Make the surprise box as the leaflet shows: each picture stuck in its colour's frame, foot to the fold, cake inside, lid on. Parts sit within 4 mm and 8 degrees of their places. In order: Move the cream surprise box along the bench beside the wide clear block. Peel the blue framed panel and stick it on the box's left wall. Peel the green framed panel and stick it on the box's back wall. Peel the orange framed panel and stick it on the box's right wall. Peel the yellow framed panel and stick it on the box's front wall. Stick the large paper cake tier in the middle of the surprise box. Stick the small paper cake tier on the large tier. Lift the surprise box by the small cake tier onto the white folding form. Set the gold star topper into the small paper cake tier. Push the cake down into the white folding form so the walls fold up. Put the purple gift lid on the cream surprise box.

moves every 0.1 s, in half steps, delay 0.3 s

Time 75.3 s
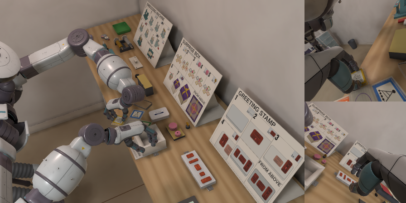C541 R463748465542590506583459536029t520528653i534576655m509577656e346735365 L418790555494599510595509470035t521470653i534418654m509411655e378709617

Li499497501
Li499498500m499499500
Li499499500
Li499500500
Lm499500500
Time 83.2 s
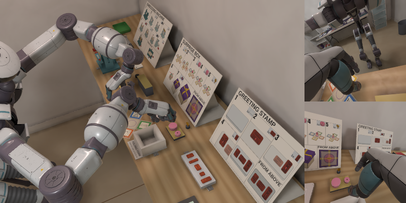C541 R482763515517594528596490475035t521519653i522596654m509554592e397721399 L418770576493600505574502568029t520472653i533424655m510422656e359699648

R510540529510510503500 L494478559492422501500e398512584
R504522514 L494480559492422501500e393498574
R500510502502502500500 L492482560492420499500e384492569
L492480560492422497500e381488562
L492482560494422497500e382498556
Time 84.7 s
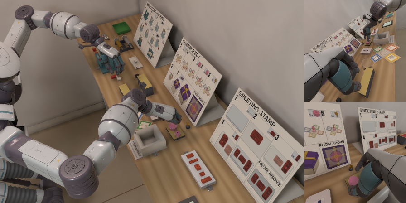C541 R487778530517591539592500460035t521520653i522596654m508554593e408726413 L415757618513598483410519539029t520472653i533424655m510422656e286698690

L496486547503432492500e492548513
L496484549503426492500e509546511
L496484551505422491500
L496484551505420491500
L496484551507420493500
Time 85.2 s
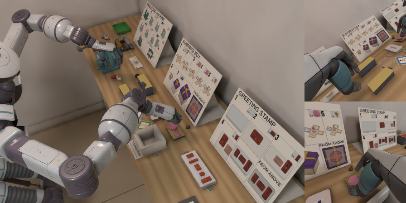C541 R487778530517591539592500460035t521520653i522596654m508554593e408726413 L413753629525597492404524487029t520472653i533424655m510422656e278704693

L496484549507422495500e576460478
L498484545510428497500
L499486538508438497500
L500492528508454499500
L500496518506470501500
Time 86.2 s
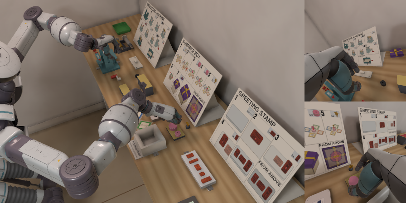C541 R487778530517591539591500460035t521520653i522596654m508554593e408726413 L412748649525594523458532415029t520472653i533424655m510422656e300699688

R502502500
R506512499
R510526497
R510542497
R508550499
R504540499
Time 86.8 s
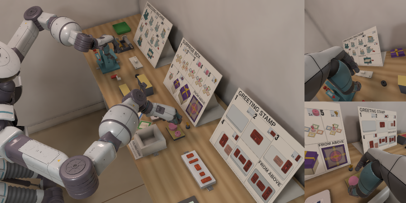C541 R488780529517591539591500460035t521520653i522596654m508554593e408726413 L412748649524594524458532415029t520472653i533424655m510422656e300699688

R502524500
hold
hold
hold
hold
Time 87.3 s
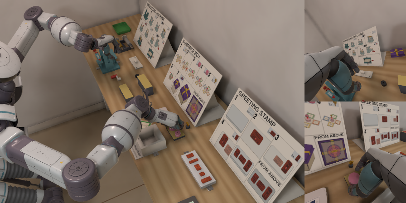C541 R489789529517591539591500460035t521520653i522596654m508554593e409730414 L412748649524594524458532415029t520472653i533424655m510422656e300699688

Rt500503500i500497500
Rt500507500i500494500
Rt500510500i501491500
Rt500511500i501489500
Rt500502500i501493500
Rt500502500i500498500m500500499
Rt500506499i500495499m500500496
Rt501511498i501491498
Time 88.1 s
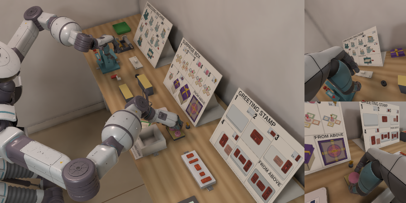C541 R489788529517591539592500460023t522528653i523588654m508554593e409730414 L412748649524594524458532415029t520472653i533424655m510422656e300699688

Rm500500496
Rt501512498i502489498m500500496
R500498500m500500496
R500492500m500500496e500490500
R496482501i501489498m500500496
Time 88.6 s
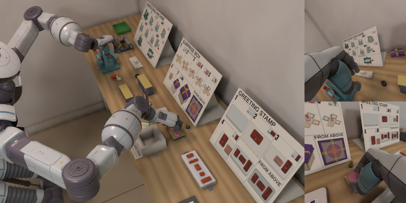C541 R489788529517591539591500460020t522530653i523586654m509554589e409730414 L412748649524594524458532415029t520472653i533424655m510422656e300699688

R492470503
R473456508500496500500m500500496
R450438517500494500500
R420436524500490500500e490470487
R397448531500488500500m500501498
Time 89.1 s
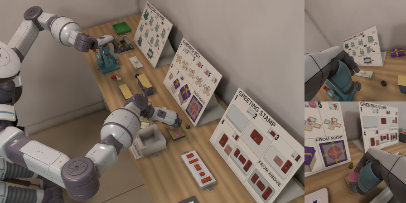C541 R488784529517591539592500460020t522530653i523586655m509554583e408728413 L412748649524594524458532415029t520472653i533424655m510422656e300699688

R382470535498486500500
R376488538498486502500
R376508540500484502500e503500506
R378526540500484502500e505502509 Le498492498
R388542535500486502500e510510513
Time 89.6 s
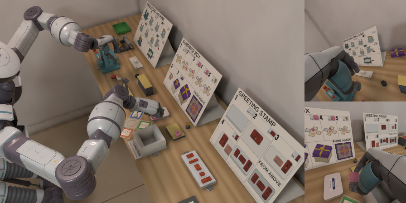C541 R465772537514591540595499468020t522530653i522586655m509555579e406724411 L412748649524594524458532415029t520472653i533424655m510422656e300699688

R403558531500488502500e512518519
R430560521500490502500
R461548513
R482532504
hold
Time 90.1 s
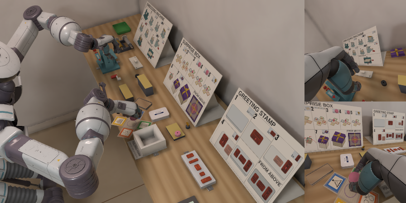C541 R438781546509591541598499479020t522530653i522586655m509555579e408726413 L412748649524594524458532415029t520472653i533424655m510422656e300698687

hold
hold
hold
R502508500
R502514502
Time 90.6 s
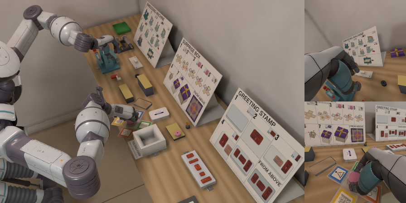C541 R434786547508591542598500481020t522530653i522586655m509555579e409729415 L412748649524594524458532415029t520472653i533424655m510422656e300698687

R502520502
R502522502
R500522500
R500520500
R500514500
R500514500e502498502
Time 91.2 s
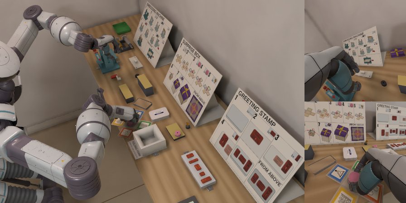C541 R435790547508591542598500481020t522530653i522586655m509555579e410731415 L412748649524594524458532415029t520472653i533424655m510422656e300698687

hold
hold
hold
hold
R500512500t499508498i501491498 L500494502
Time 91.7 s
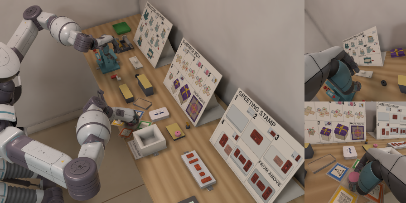C541 R435791547508590542598500481020t523530653i523586655m509555579e410731415 L412748649524594524458532415029t520472653i533424655m510422656e300698687

R500510500t499503500i500497500 L499488508
R500508502t500499500i500501500 L496488519
R500506502 L492494529
R500504502t500499500i500501500 L487502538502500502500
R500496500t500498500i500501500 L485510538
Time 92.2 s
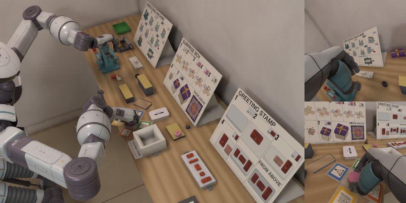C541 R435791547508590542598500481021t523530653i523586655m509555579e410731415 L412746650524594524458532415029t520472653i533424655m510422656e299698687

R500482500t500496500i500503500 L489514528
R502466500t500492500i499507500m500499504 L494514517e484502504
R506464497t499493500i499507500m500499508 L497508506e494500501
R513466494500502500500m500498509 Le496498501
R532462484500504500500m500500508
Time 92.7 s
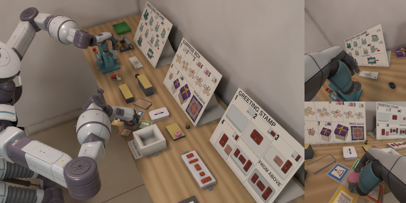C541 R435789547508591542598500481026t523526653i523589655m509555579e410730415 L409748657524594525458533416029t520472653i533424655m510422656e293701690

R553450475500506500500m500500506
R578448462500510500500m500501504e481480474
R595452454500512500500e481482474
R608462448500514500500e481486474 Le500500500
R614474443500514500500m500500501e483494480
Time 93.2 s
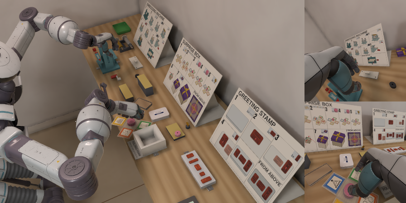C541 R442779543509591541598500478034t522520653i522595655m509554591e408726412 L409748658524594525458533416029t520472653i533424655m510422656e292701690

R616482443500516498500t500501500e488498483
R613498441500516498500e493506489
R614508445500516498500e497508494
R612516447500514498500e502506504
R595528454500512498500e505506507
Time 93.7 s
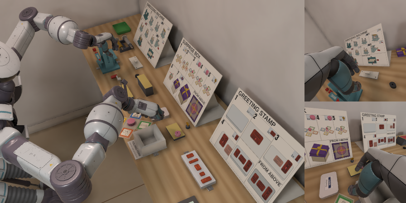C541 R470771529514591540594500466034t522520653i522596655m509554593e403723406 L409748658524594525458533416029t520472653i533424655m510422656e292701690

R576532462500510498500e505512505
R546530478500508498500e505510505
R525522489e502510502
R508510497
hold
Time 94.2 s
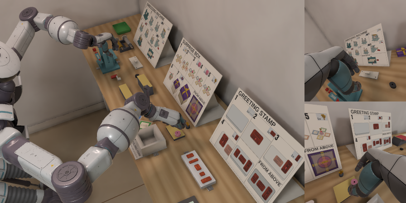C541 R493776517518591538590501457034t522521653i522596655m509554593e403725406 L409748658524594525458533416029t520472653i533424655m510422656e292701690

hold
hold
hold
R498514502t500503500i500496500
R494530503t499505500i500495500
R494546503i500495500
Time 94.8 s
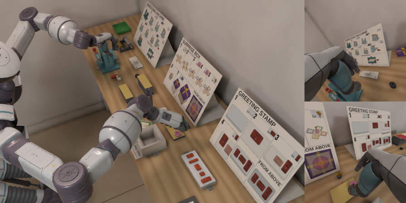C541 R495778516519591538590500456034t522521653i522596655m509554593e404726407 L409748658524594525458533416029t520472653i533424655m510422656e292701690

R496550501t500501500i500498500
R498538500t501504499i501494499m500500498
R498524500t500502500i500498500m499500500
Rt500503500i500496500m500500499
Rt500499500i500501500m500500501
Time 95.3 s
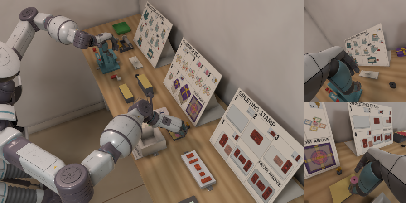C541 R494787516519591538590500456027t521525653i522591655m509554593e404729407 L409748658524594525458533416029t520472653i533424655m510422656e292701690

Rt500499500i500501500
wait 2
Rt500503500i500497500
Rt500506500i501493500
Rt500509500i501490500
Rt500511500i501489500
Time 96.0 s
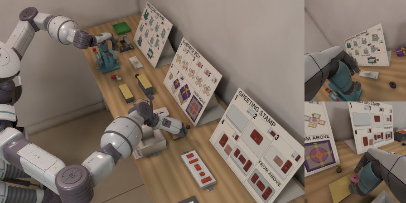C541 R494788517519591538590500456025t522527653i522589655m509554593e404730407 L409748658524594525458533416029t520472653i533424655m510422656e292701690

Rt499510500i500495500
Rt500499500i500499500
Rt500501499i501495499m500500499
Rt501505498i502489497m500500496
Rt501511497i502488496
